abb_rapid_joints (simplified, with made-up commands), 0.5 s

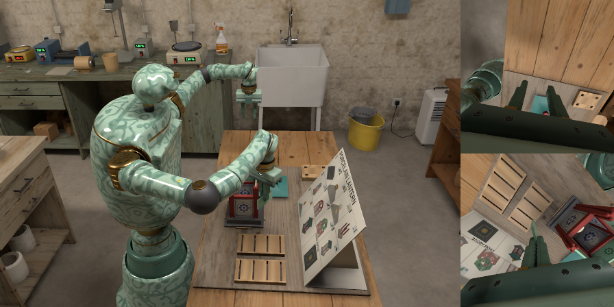R joints 105 32 -87 97 134 -118 48, 505 -135 1021, 1 -1 -100, -83 56 -1, 3. L joints 119 79 -92 117 149 -131 1, 394 387 1065, -1 1 -100, 100 6 -1, 39. Torso joints 291. Base. Camera 581 -1159 1839, -15 83 -53, 99 15 -4
T_ROB_R: MoveAbsJ [104.9,31.8,-87.0,96.7,134.2,-117.5,48.5], v10, fine, tool0;
T_ROB_R: g_MoveTo 3.2;
T_ROB_L: MoveAbsJ [119.3,78.7,-92.4,117.2,149.3,-131.3,1.3], v10, fine, tool0;
T_ROB_L: g_MoveTo 38.8;
Set_torso [291.3];
Set_base [0.0,0.0,0.0];

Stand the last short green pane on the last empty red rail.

T_ROB_R: MoveAbsJ [120.1,27.9,-96.0,104.0,143.7,-108.6,89.1], v200, fine, tool0;
T_ROB_R: g_MoveTo 0.2;
